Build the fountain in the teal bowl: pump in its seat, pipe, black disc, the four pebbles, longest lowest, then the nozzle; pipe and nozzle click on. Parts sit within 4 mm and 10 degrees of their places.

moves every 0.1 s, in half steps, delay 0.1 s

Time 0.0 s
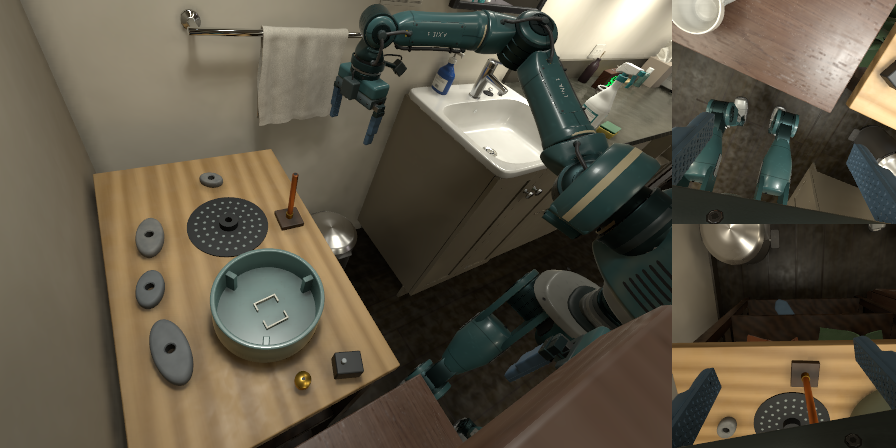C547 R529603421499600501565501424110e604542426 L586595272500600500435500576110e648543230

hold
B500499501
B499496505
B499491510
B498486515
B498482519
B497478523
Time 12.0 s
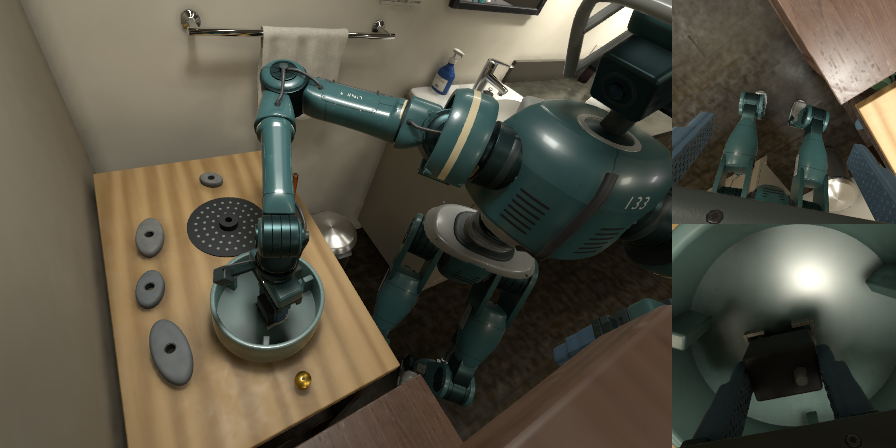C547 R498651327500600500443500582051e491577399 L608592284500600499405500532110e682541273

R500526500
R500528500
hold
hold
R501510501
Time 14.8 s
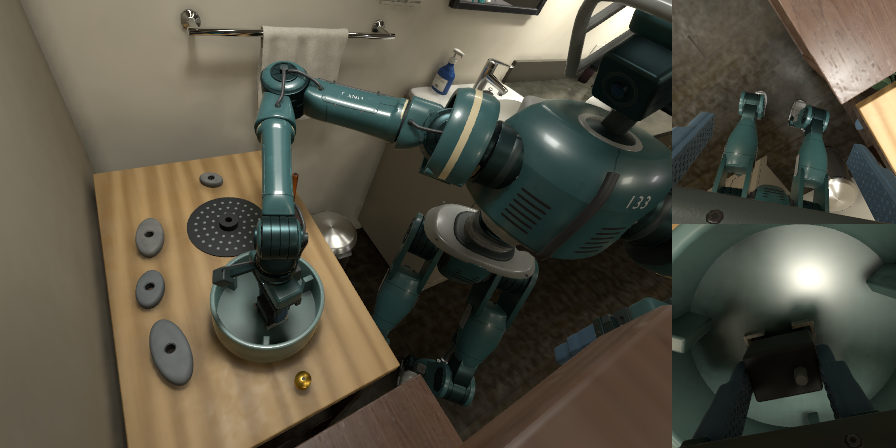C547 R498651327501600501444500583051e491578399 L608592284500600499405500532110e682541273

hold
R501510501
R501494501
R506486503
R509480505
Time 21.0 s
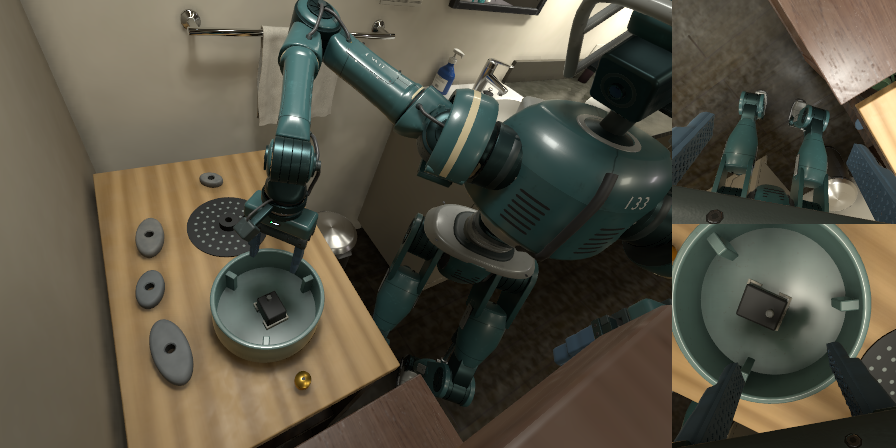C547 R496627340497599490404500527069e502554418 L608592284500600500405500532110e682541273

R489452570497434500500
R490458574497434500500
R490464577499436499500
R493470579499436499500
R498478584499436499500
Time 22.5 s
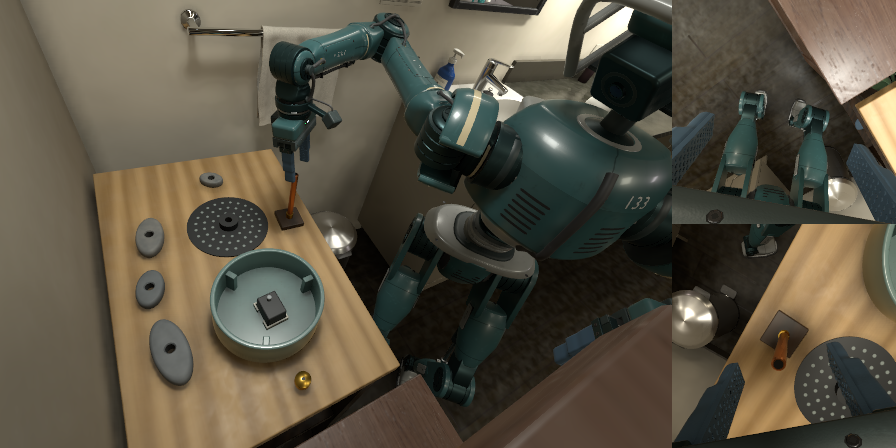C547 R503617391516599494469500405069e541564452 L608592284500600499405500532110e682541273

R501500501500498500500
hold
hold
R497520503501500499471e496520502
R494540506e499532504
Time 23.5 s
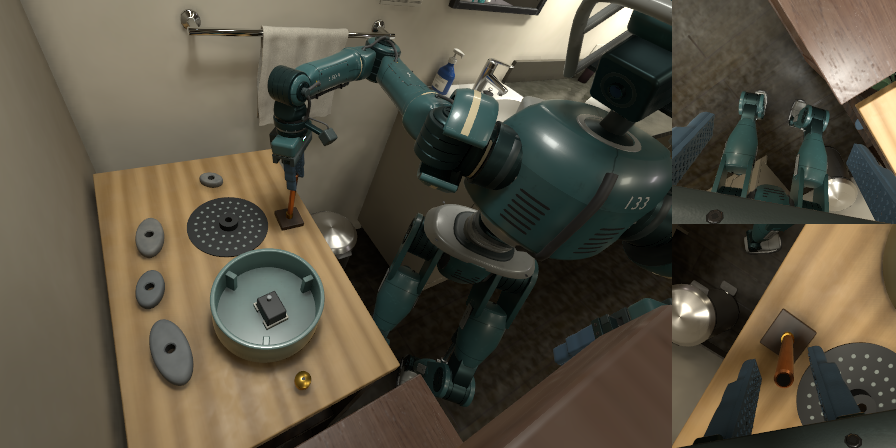C547 R502628393517598495472500404040e541576453 L608592284500600499405500532110e682541273

hold
hold
R500500500
R500500500500500500460
hold
hold
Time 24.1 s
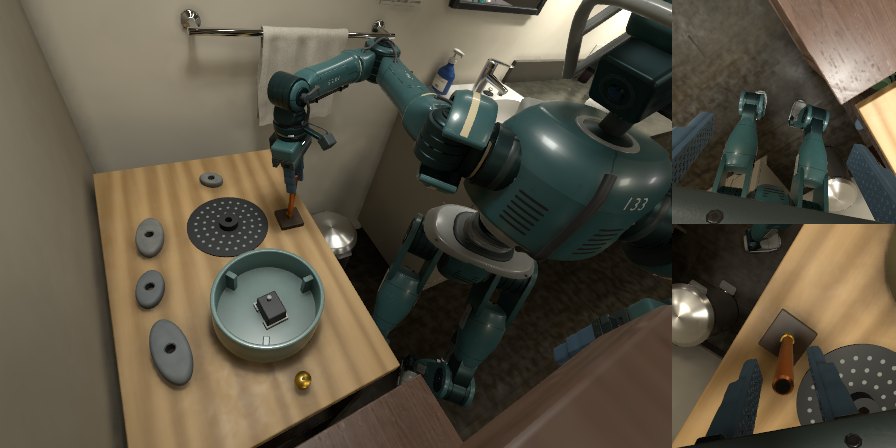C547 R502630393517598495472500404038e541576453 L608592284500600499405500532110e682542273

hold
hold
hold
R500498500
R500482500
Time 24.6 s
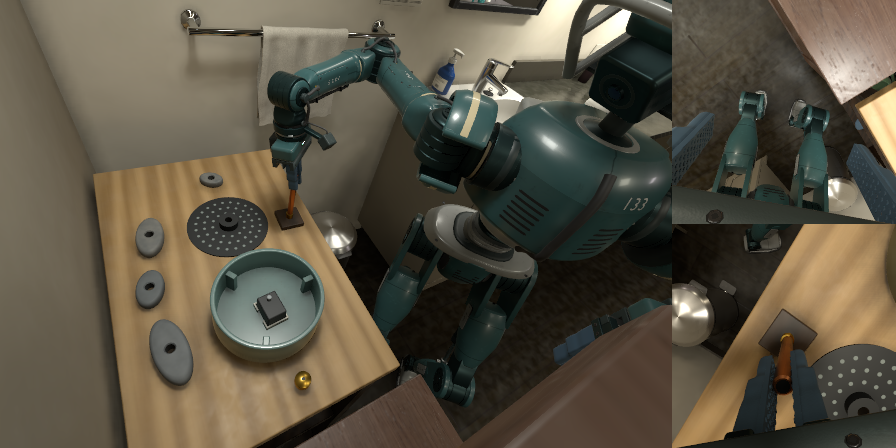C547 R502630393517598495472500404013e541576453 L608592284500600499405500532110e682542273

R499462499
R494450489e484496496
R487448476
R473448453
R463450432
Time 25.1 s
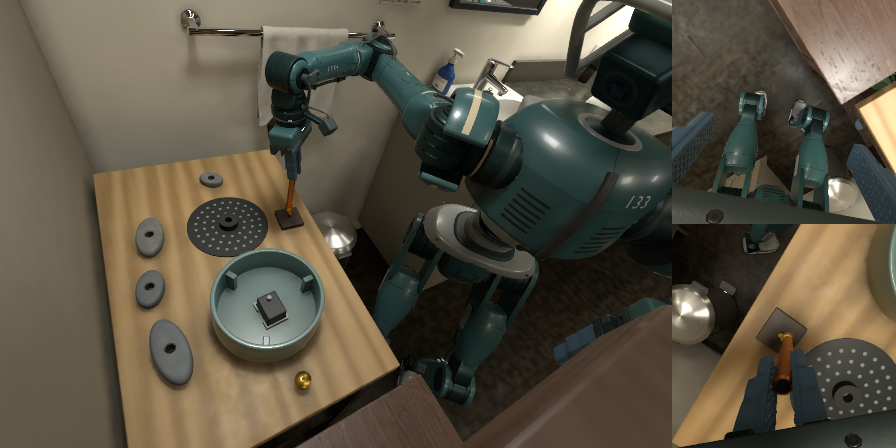C547 R500619390517598495472500404013e538574452 L608592284500600499405500532110e682541273

R461452416e408468445
R464456410e412464438
R470462407
R472466404
R479472400
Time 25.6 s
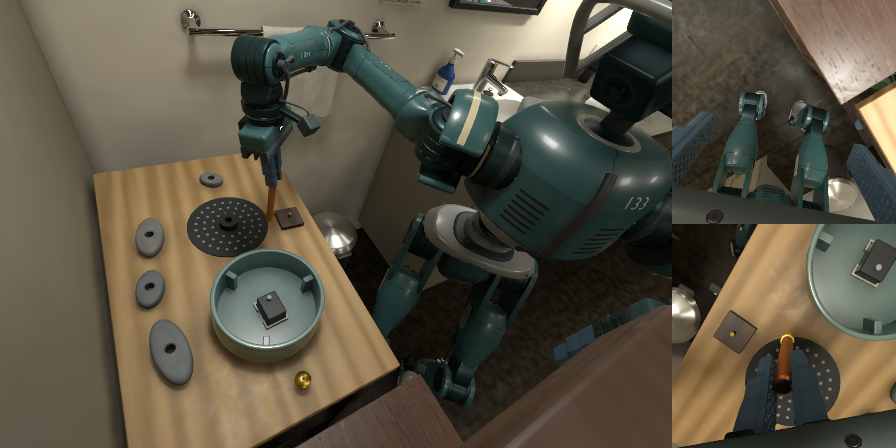C547 R491608368517598496472501404013e516567438 L608592284500600499405500532110e682541273

R488478397
R498488395
R506500398
R518520406
R526536420
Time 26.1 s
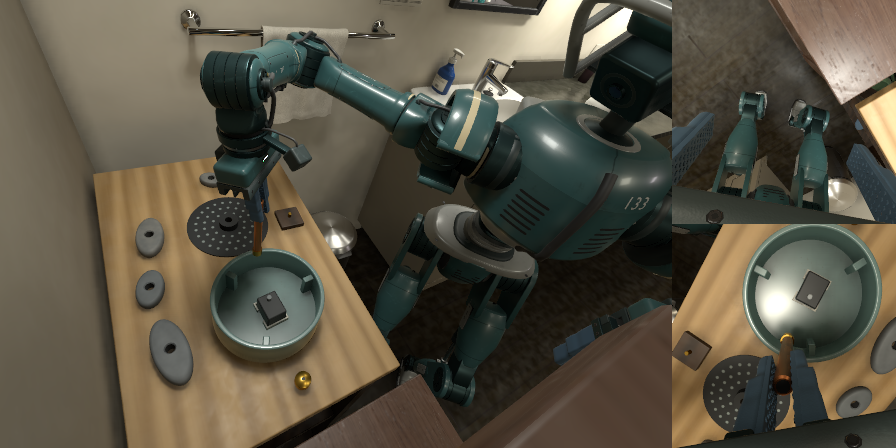C547 R489605341517598496472501404013e498569416 L608592284500600499405500532110e682541273

R524538446
R516532469
R511522486
R507516493
hold
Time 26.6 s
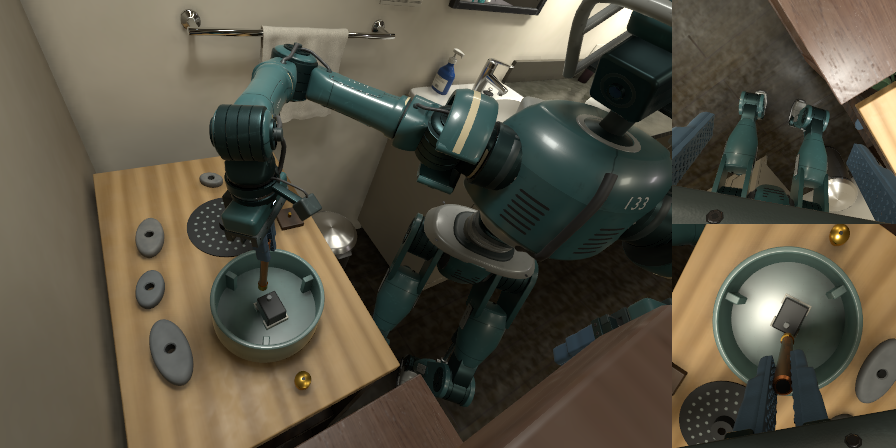C547 R494613331517598495472500404013e493572406 L608592284500600499405500532110e682541273

hold
hold
R507504498
R514510497
R515514495
R513514495
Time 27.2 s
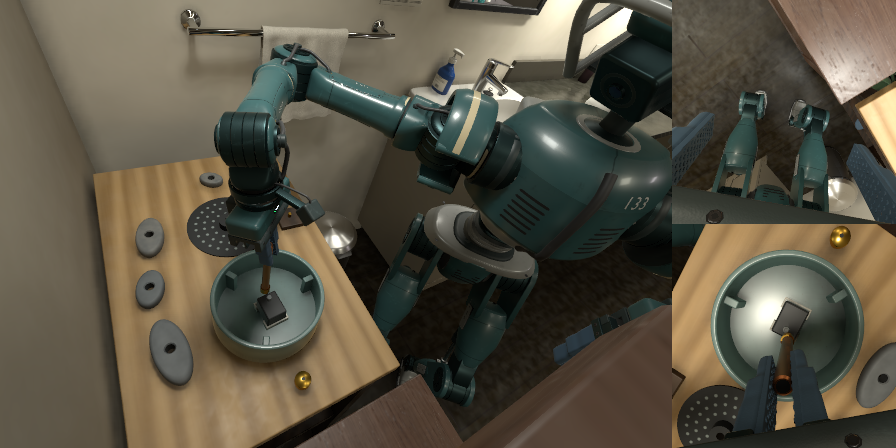C547 R496615330517598495472500404013e493572406 L608592284500600499405500532110e682541273

R508512497
R506514500
R503518500
R501524501
R500526500
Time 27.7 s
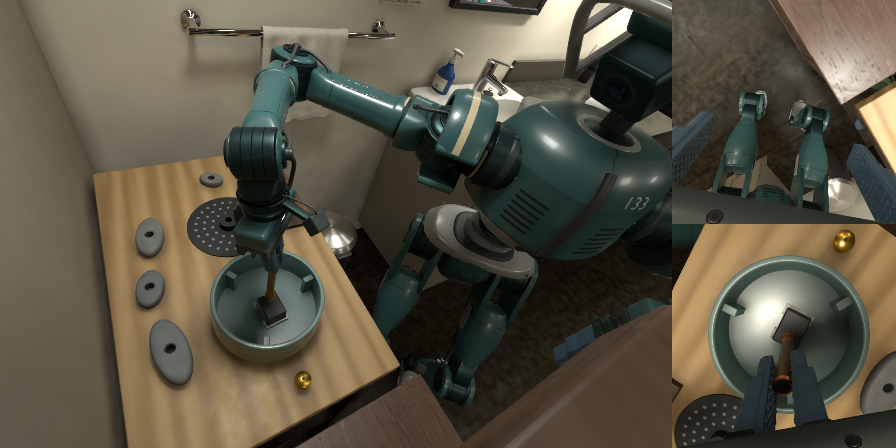C547 R498619329517598495472500404013e493572406 L608592284500600499405500532110e682541273

R501526499
R500524500
R500528500
R500528500
R501528499
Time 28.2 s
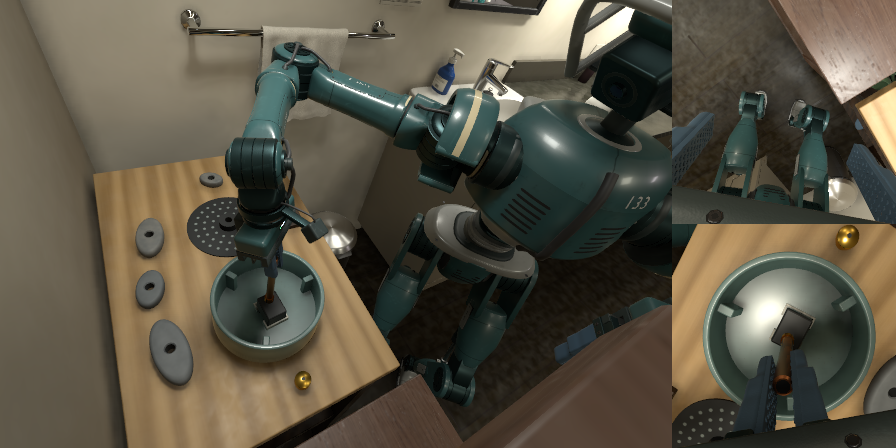C547 R498622329516598495472500404013e493572406 L608592284500600499405500532110e682541273

hold
hold
R501514499
R501500499
R501494499
R501490499
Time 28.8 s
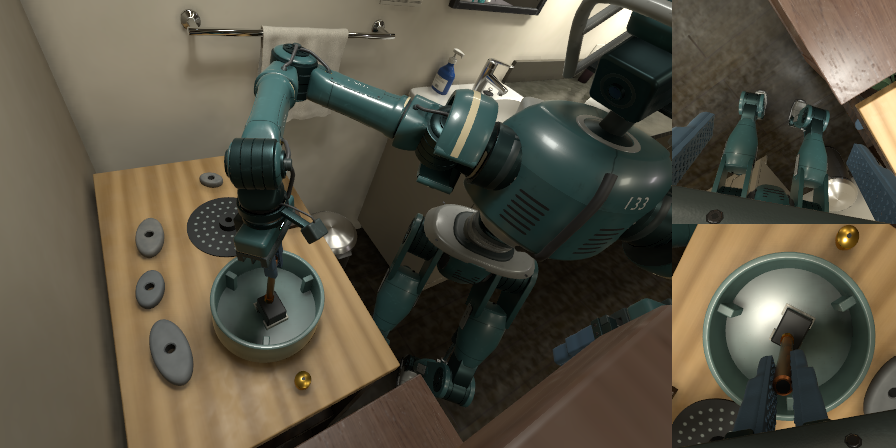C547 R498622329517598495472500404013e493572406 L607593284500600499405500532110e682542273

R500490500
hold
hold
R500498500
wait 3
R500506500
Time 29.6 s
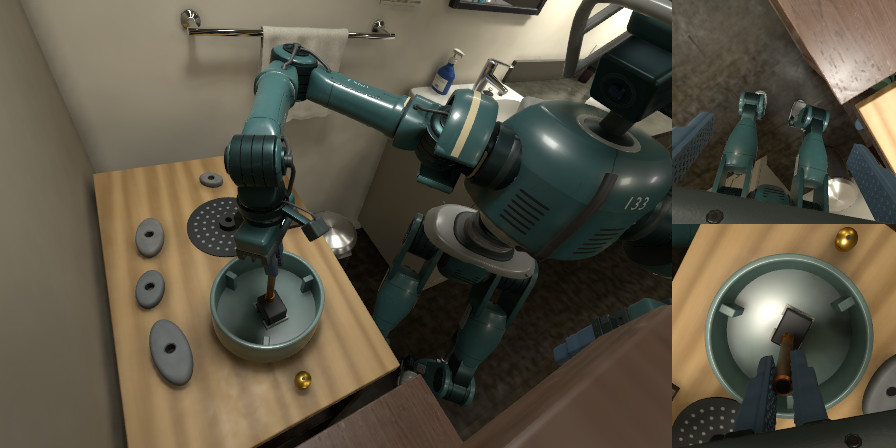C547 R498621329517598495472500404013e493572406 L608592284500600499405500532110e682541273

R500510500
R500508500
hold
hold
R500500500500500500540
R500494500500502500540
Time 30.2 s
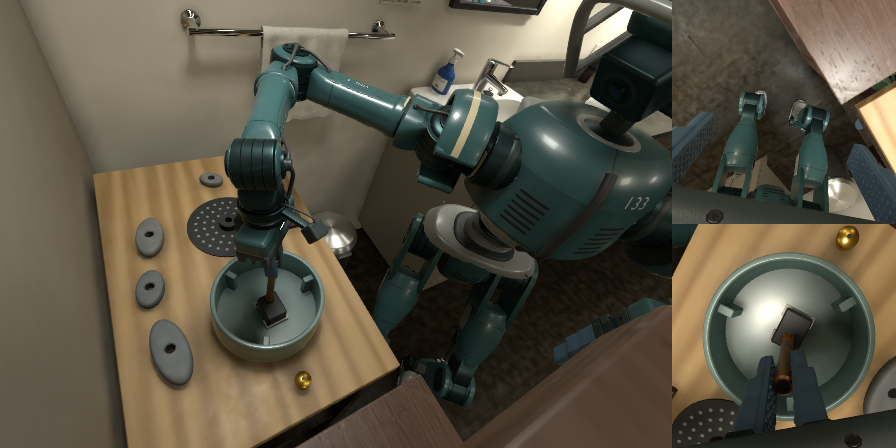C547 R498622329517598495472500404013e493572406 L608592284500600499405500532110e682541273

R494472503499502499540
R485452507498504496540
R461446524497506489538
R439456541495508485500
R429486562494510483500e521490548
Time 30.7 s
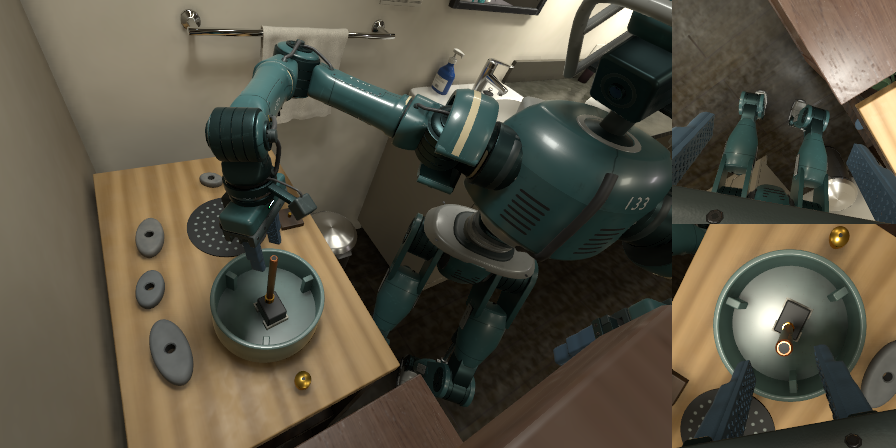C547 R492613332522597493468500405054e494571408 L608592284500600499405500532110e682541273

R437520575494510483500
R447542582494512483500
R455552584494512483500
R462560586494510483500
R468564586494510483500
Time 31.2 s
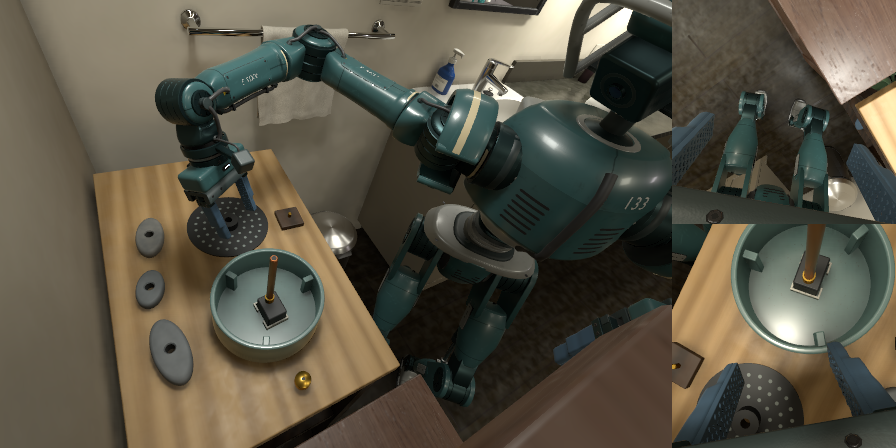C547 R478620353535592484459500409069e501567421 L608592284500600499405500532110e682541273

R471566583493510485500e518500525
R472568581493510485500e513506518
R472570578494510486500e507510510
R472568573494510486500e497514497
R477556556494508489500e493518493
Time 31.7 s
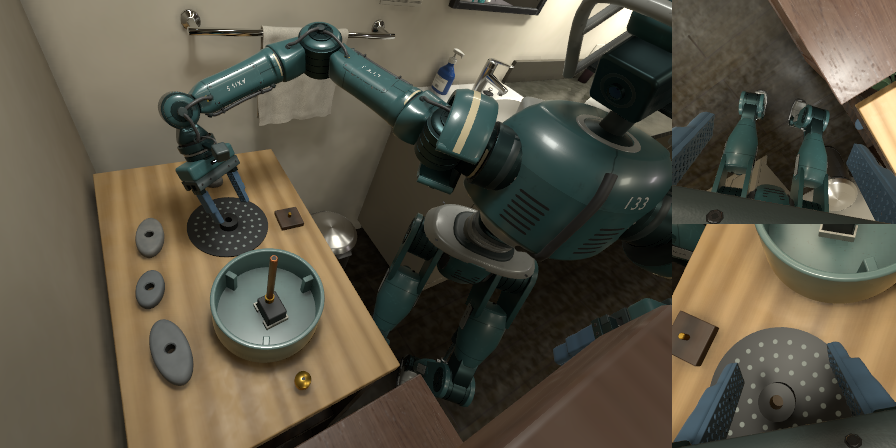C547 R471638374546585474451500413069e505568427 L608592284500600499405500532110e682542273

R485540539496506493500e493514493
R493520519
hold
hold
hold
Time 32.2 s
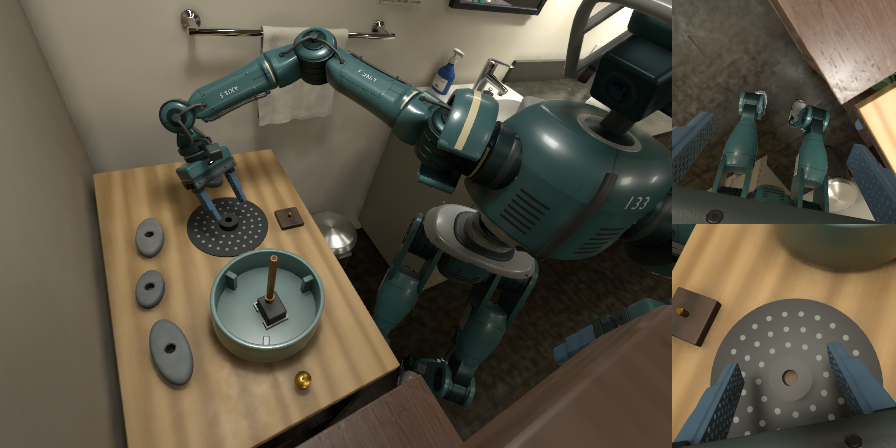C547 R468645381549582470448500415069e504570425 L608592284500600499405500532110e682541273

R496522504
R493542507
R493552504
R496548502
R499538501
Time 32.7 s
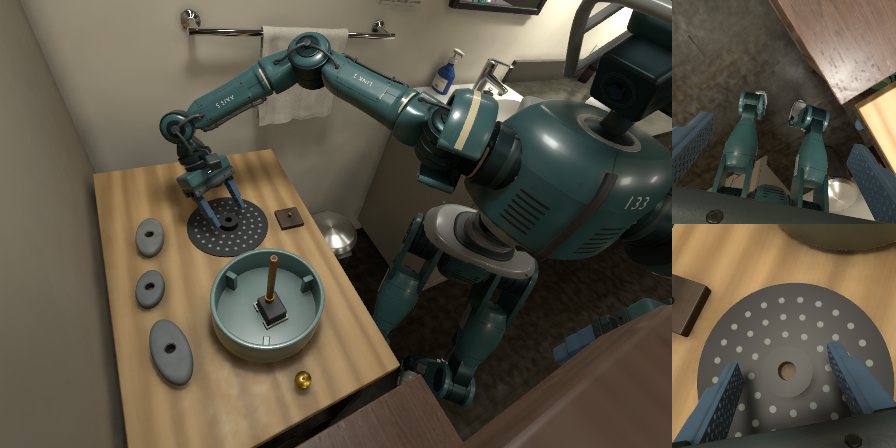C547 R467652382549582470448500415069e501572423 L608592284500600499405500532110e682541273

R500528500500500500500
R500516500
hold
hold
hold
R499500501500500500460
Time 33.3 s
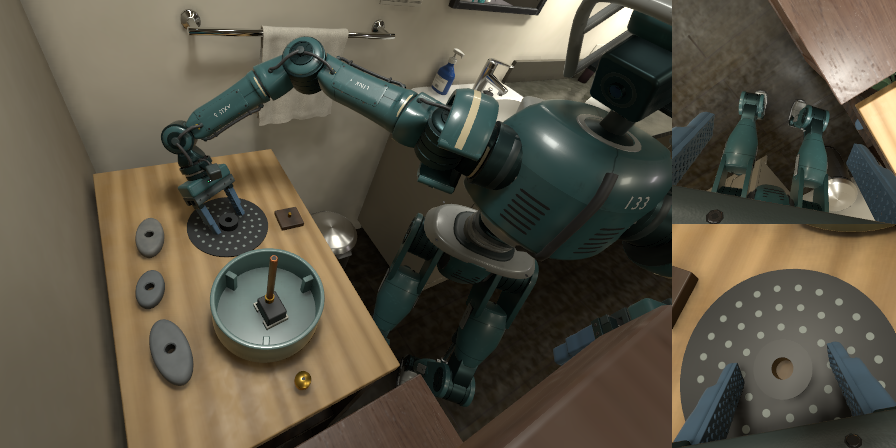C547 R467658382549582470448500415069e499573419 L608592284500600499405500532110e682541273

R499500501500500500460
R500500500500500500460
R500500500500500500460
R500500500500500500460
R500500500500500500490
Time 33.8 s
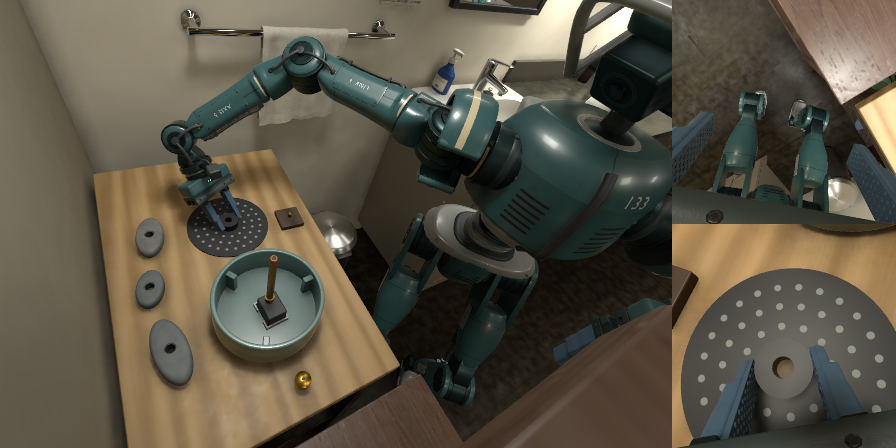C547 R467658382549582470448500415043e499573419 L608592284500600499405500532110e682541273

R501486499500500500490
R503460497500500500490
R508430488
R514406477
R519396466
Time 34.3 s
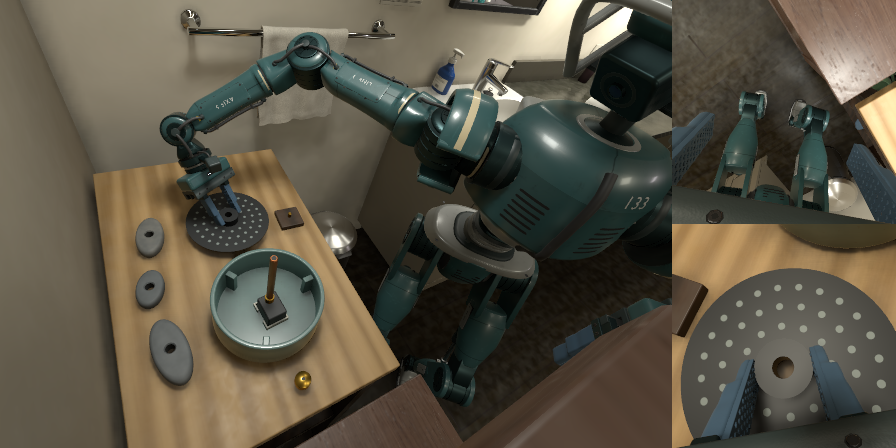C547 R467650381549582470448500415042e502571423 L607592284500600499405500532110e682541273

R524394457e520486525
R530398451
R531400447
R533406443
R535410437
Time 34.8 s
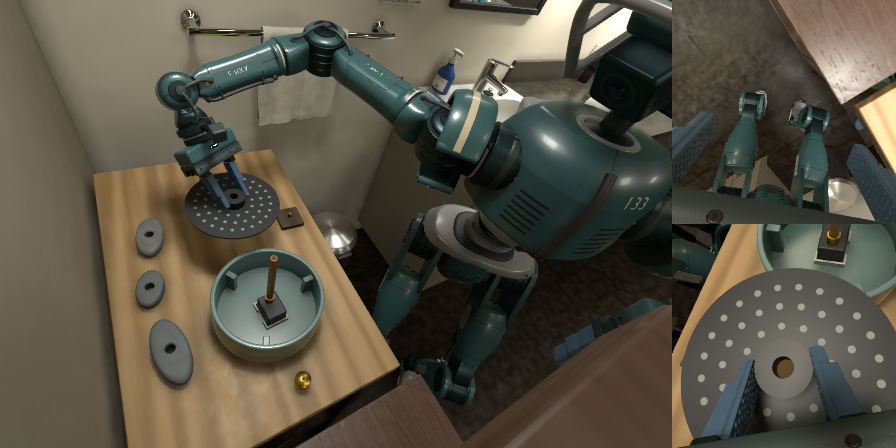C547 R474624370548582471448500415042e507567429 L608592284500600499405500532110e682541273

R538414431
R542420427
R548436418
R552456411
R553484407
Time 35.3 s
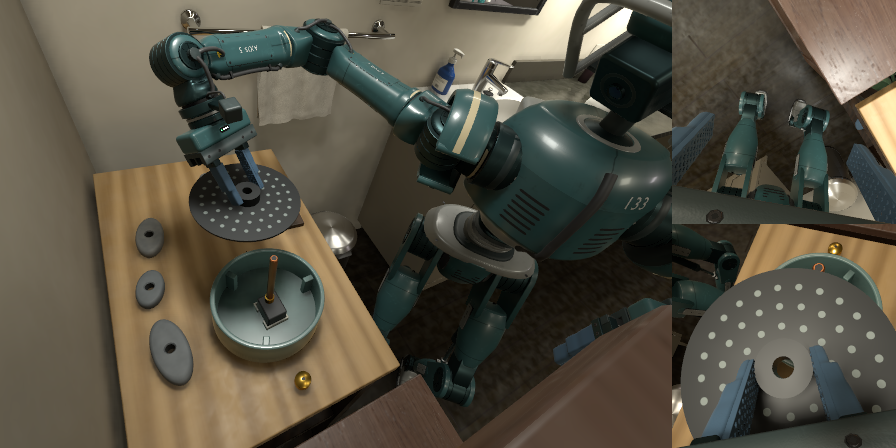C547 R483604354549582471448500415042e504566425 L608592284500600499405500532110e682541273

R552514408
R546532423
R535534443
R520526467
hold
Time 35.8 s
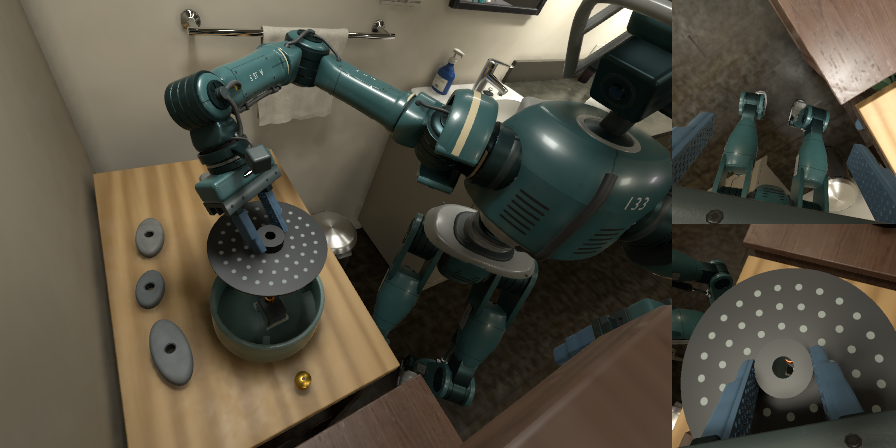C547 R496606330549582471448500414042e497569415 L608592284500600499405500532110e682541273

hold
hold
R500500500
R500502500
R503506503
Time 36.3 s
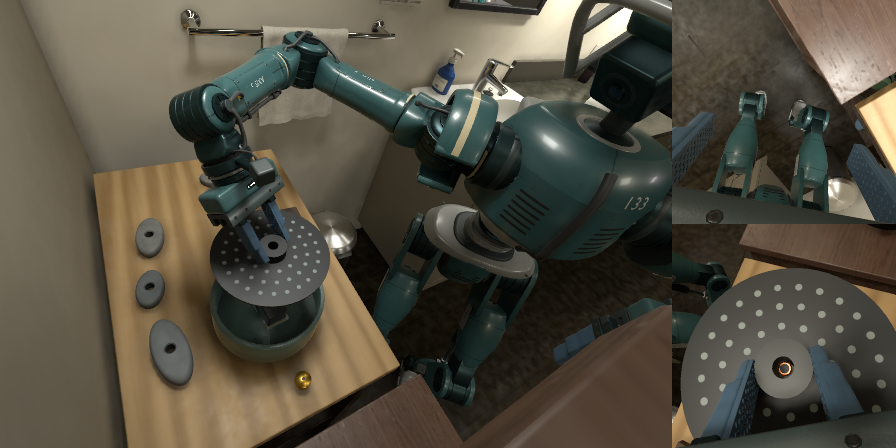C547 R497607329549582470448500415042e497569414 L608592284500600499405500532110e682541273

R503508503
R504508501
R501512501
R501516501
R500526500
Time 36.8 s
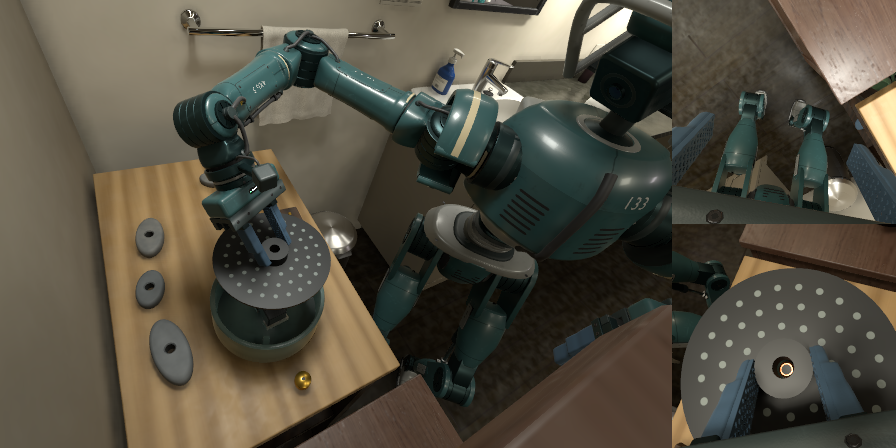C547 R497610329549582470448500415042e497569415 L608592284500600499405500532110e682541273

R500540500
R500556500
R500572500
R500582500
R500584500
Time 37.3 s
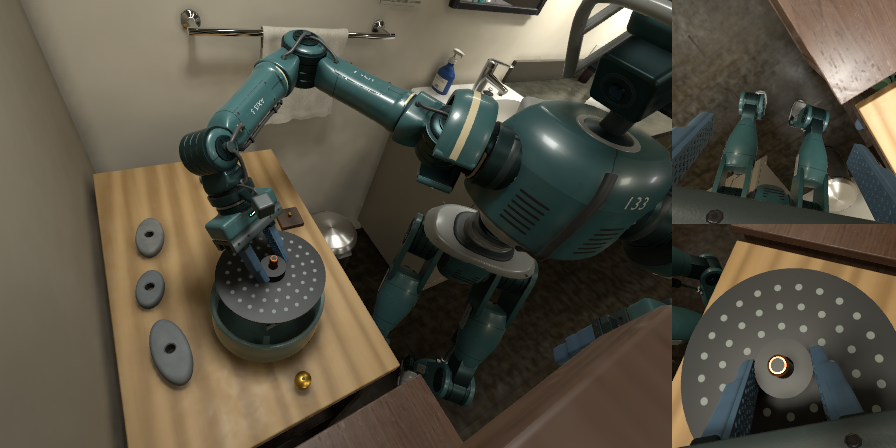C547 R498624329549582470448500414042e497568414 L608592284500600499405500532110e682541273

R500578500
R500566500
R499550501
R500536500
R500520500
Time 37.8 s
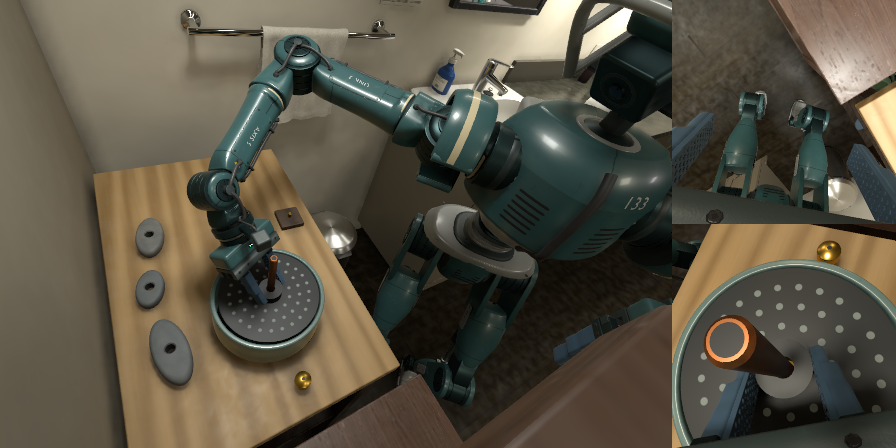C547 R497641329549582470448500414042e495570411 L608592284500600499405500532110e682541273

R501508501
hold
hold
R500502500500500500538
R497496503
R485480507500504500500
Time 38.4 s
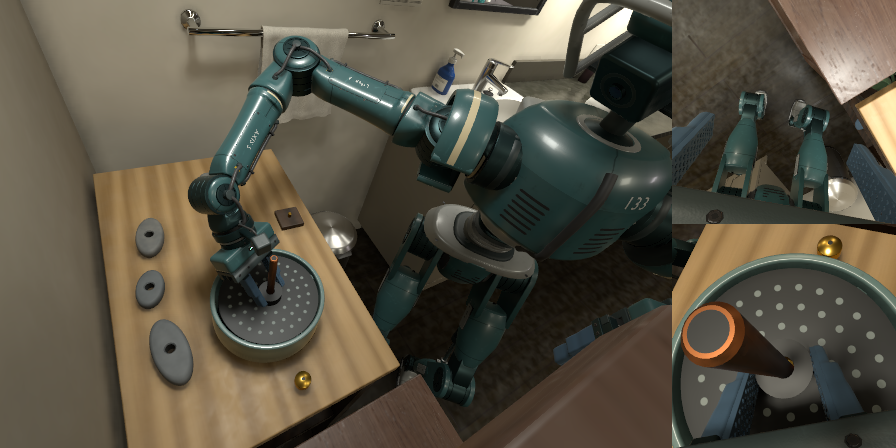C547 R497643329549582470448500414047e495571410 L608592284500600499405500532110e682541273

R468462511501506501500e507498518
R444448507502512504500
R424442496502518504500
R412442477503522503500
R413450458504522504500
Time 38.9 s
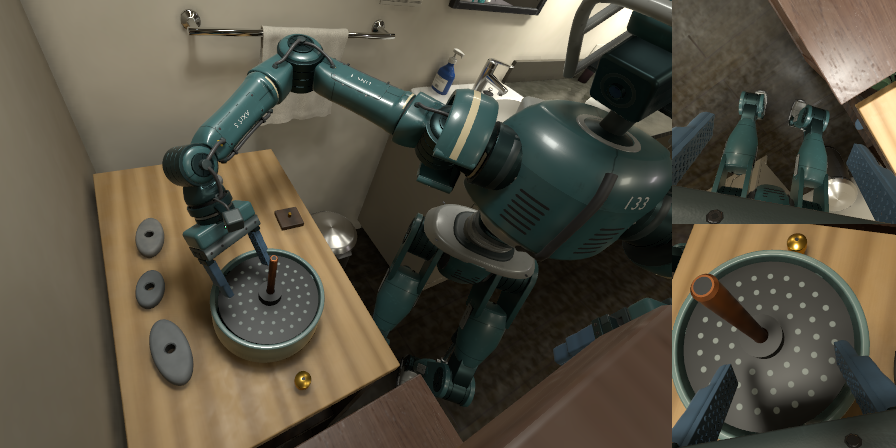C547 R484631330544583466439500420080e496570413 L608592284500600499405500532110e682541273

R418466438504520504500
R423488427504520504500
R435522421504522504500
R447552422504522504500
R465574433502516504500
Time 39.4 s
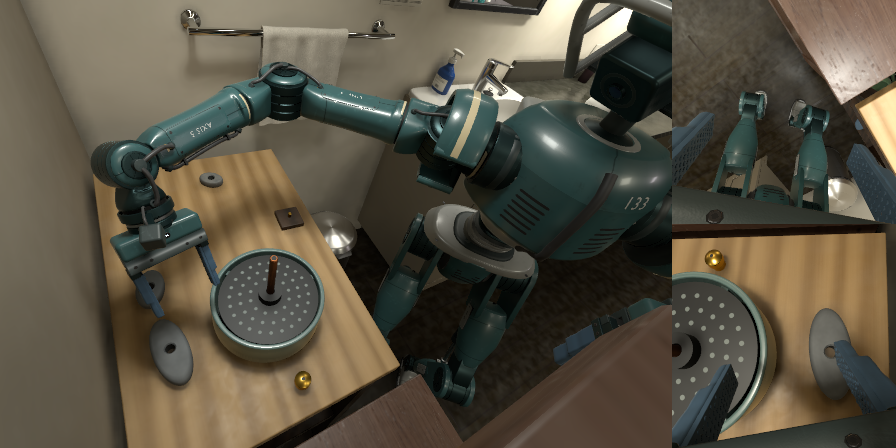C547 R465628313535586462425501433080e490577396 L608592284500600499405500532110e682541273

R476586447500510503500
R486576465
R494556480
R498530490
R500512497
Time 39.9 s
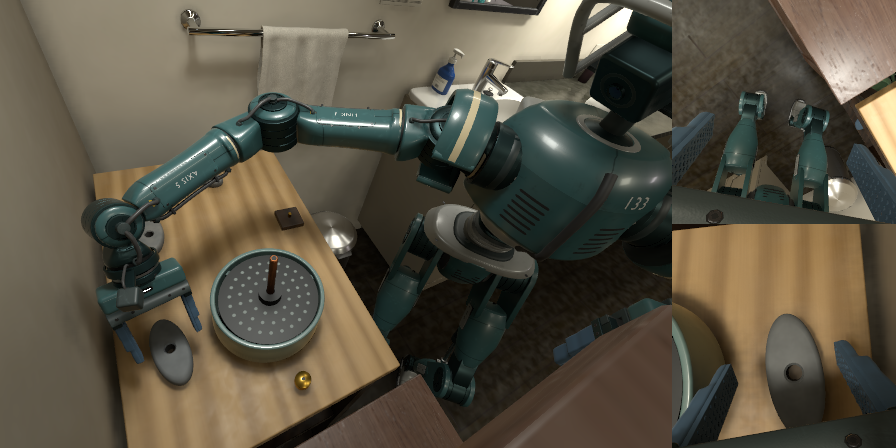C547 R460645303532586461421500438080e489585382 L608592284500600499405500532110e682541273

hold
hold
R494520503501504501500
R490540507501506501500
R490550507500506500500e500508492
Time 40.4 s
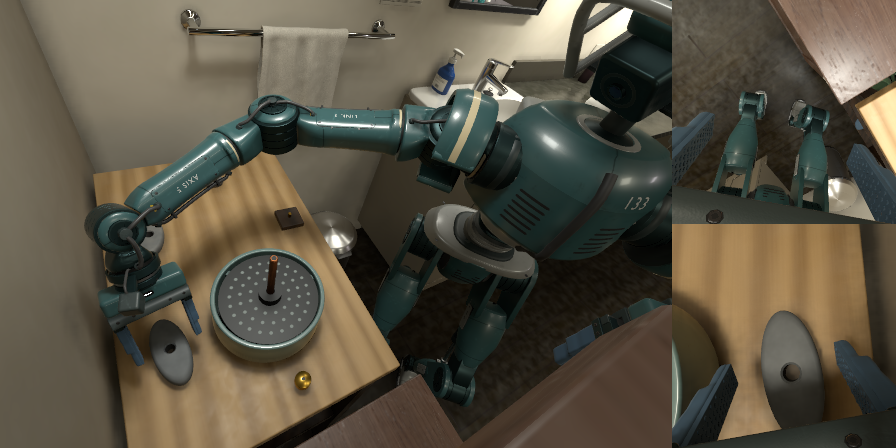C547 R459649303530587460420500439080e489586382 L608592284500600499405500532110e682541273

R493546504
R497536500
R500528500
R500514500
hold
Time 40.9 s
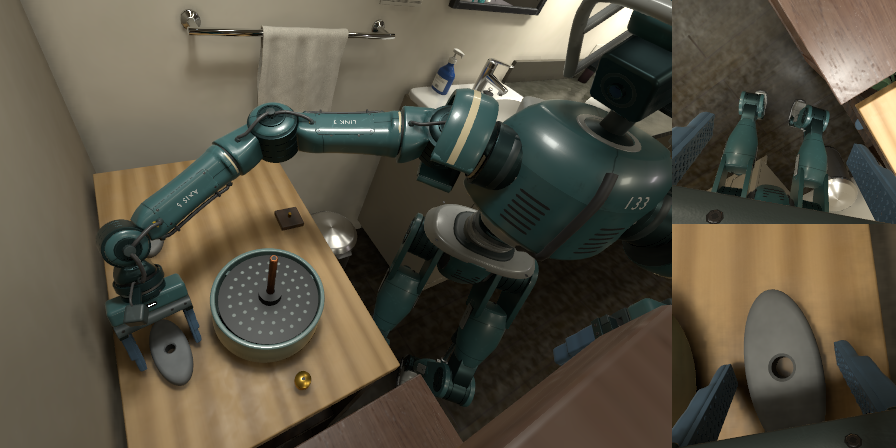C547 R458658304530587460419500441080e489588379 L608592284500600499405500532110e682541273

hold
R500498500500500500460
R500500500500500500460
R500500500500500500460
R500500500500500500460
R500500500500500500460
